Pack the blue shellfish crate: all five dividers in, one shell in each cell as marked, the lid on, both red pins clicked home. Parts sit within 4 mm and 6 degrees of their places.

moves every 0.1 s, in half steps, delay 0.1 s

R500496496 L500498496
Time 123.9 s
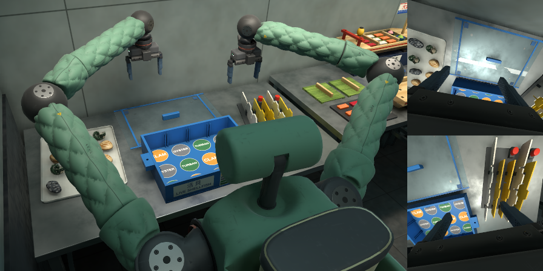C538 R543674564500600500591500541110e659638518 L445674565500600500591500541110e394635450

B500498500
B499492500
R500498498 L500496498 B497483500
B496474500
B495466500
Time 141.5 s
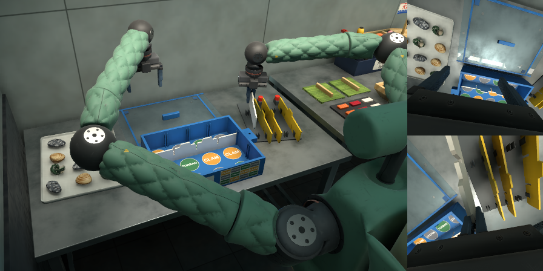C538 R550697557500600500600500494005e674629555 L447674541500600500591500541110e435646418

R450494418500540502500e431474487
R450496418500538502500e431476487
R450500418500538502500e427480485
R452504420498538500500e425482484
R452504420498540500500
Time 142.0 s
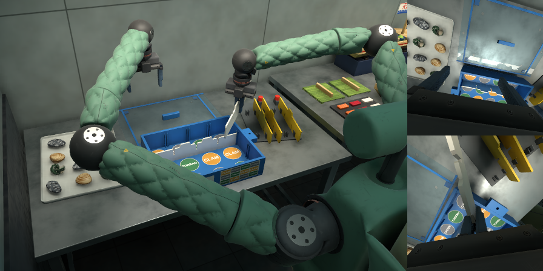C538 R537696538500600501593500463005e662622552 L447674541500600500591500541110e435645418

R452506422500538500500
R452508420500538502500
R452508422500538502500e423484474
R452510424500538500500e420482470
R452512424500538500500e418484468
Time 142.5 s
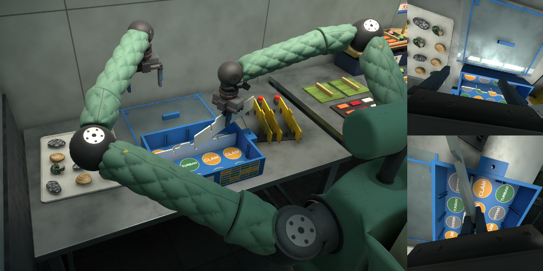C538 R524699518500600500574500433005e644615545 L447674541500600500591500541110e435646418

R452514422500540500500
R454516424500540502500
R456520426500536502500
R465522442500526502500
R476522455500516500500
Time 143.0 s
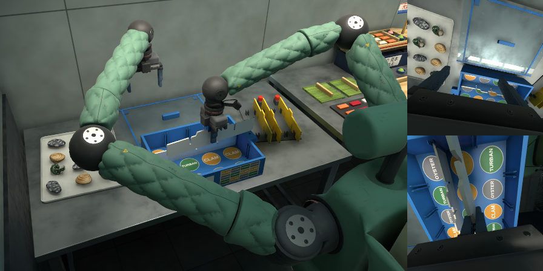C538 R511704499500600500547500412005e626609535 L447674541500600500591500541110e435645418

R489512476
hold
R502496500
Re490508500
hold
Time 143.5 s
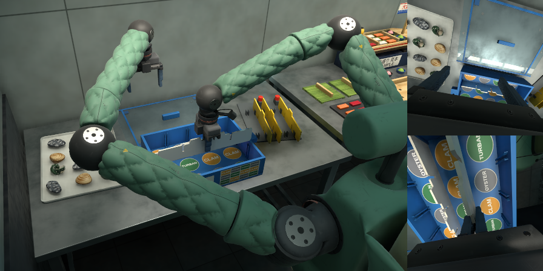C538 R507707493500600500540500409005e620609533 L447674541500600500591500541110e435645418

hold
R502510498
R502522498
R502530498
R500528500
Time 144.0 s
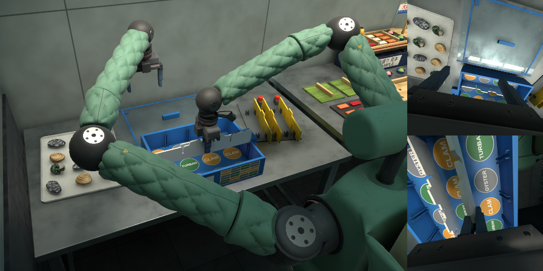C538 R507711493501600500541500409005e618610532 L447674541500600500591500541110e435645418

R502538500
R504550498
R504560498e472536509
R502560498e470536507
R502548498e474534507
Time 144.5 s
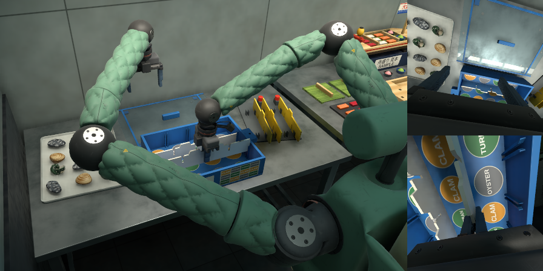C538 R507724493500600500541500409005e614616534 L447674541500600500591500541110e435645418

R502530500e480528507
R502514500
R504504500500500502523
R504500500500500500500
hold
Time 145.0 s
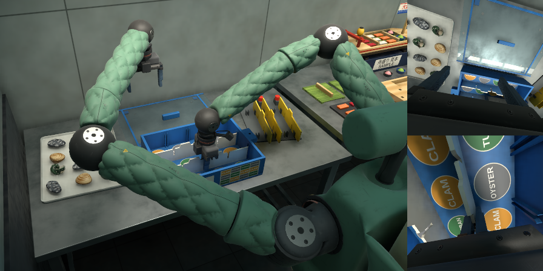C538 R507730493500600500541500409005e612618534 L447674541500600500591500541110e435645418

hold
hold
hold
hold
hold
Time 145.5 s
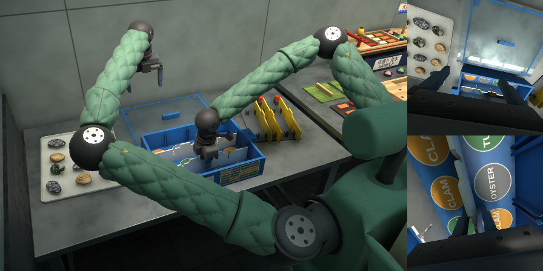C538 R507730493500600500541500409028e612618535 L447674541500600500591500541110e435645418

hold
R502472498
R502442498
R502410500
R504392500e524468491
R506386502e526466491
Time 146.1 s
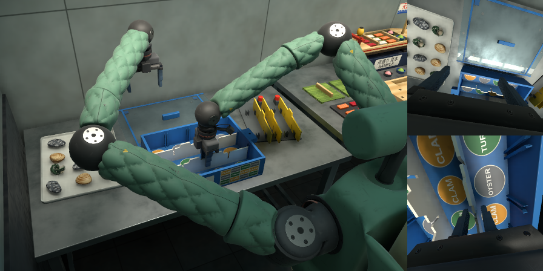C538 R507718493500600500540500409028e617611533 L447674541500600500591500541110e435645418

R514392507500498500500e532472496
R542422532500490500500e555490517
R569454557500480500500e576508538
R585478572500470500500e589524552
R590488574500464500500e591532554
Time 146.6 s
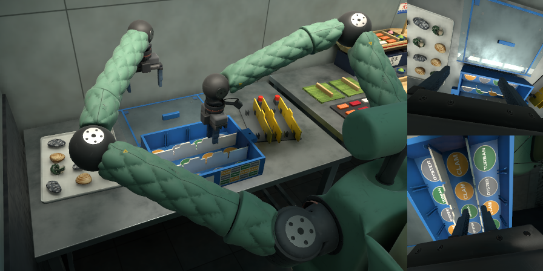C538 R514699499500600500547500412028e630606535 L447674541500600500591500541110e435645418

R589498572500464500500e588538550
R589498572500464498500e590538546
R589500572500464498500e592540542
R587502570500464500500e590544536
R589506572500464500500e592546534
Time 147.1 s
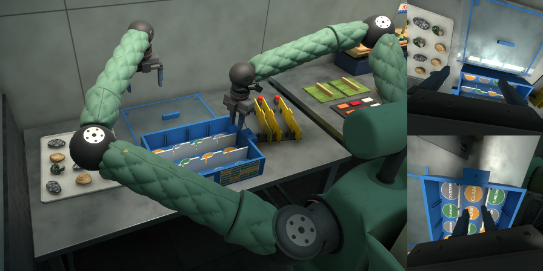C538 R537698518500600500572500431028e657613546 L447674541500600500591500541110e435645418

R590506574500464500500e589546528
R590506574500464500500
R587508570502464500500
R587508570502464498500e583546514
R587508572500464498500e583546510
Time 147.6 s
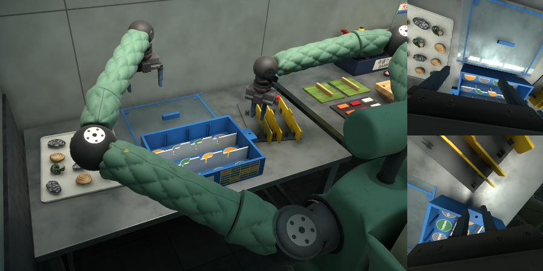C538 R562700539499600500592501461028e689625552 L447674541500600500591500541110e435646418

R589510572500464500500e584548506
R587512572500464500500e580548502
R587514572500462500500e576550500
R587516572500462500500e574548497
R585518570502464500500e570546495
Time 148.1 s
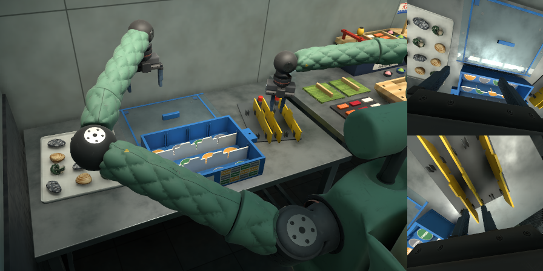C538 R584704558499600499600501493028e712636551 L447674541500600500591500541110e435646418

R585522568502466498500e564546493
R569522555500476500500e544540496
R550520540500486500500
R525512521
hold
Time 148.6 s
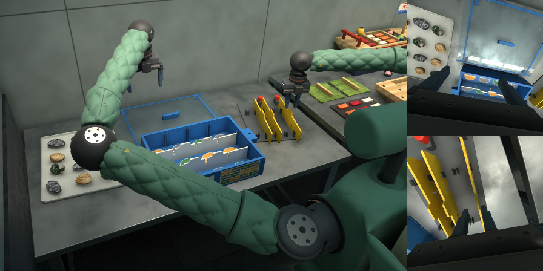C538 R600709571499600499599501514028e725644549 L447674541500600500591500541110e435646418

hold
hold
hold
hold
R502534498
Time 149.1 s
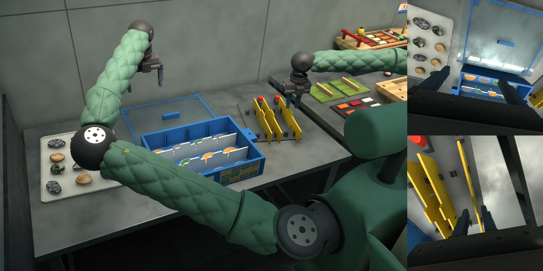C538 R601710572500600500599500515028e725644549 L447674541500600500591500541110e435646418

R502568498
R504582500e485534517
R502566500500500500472
R502538498
R502514496
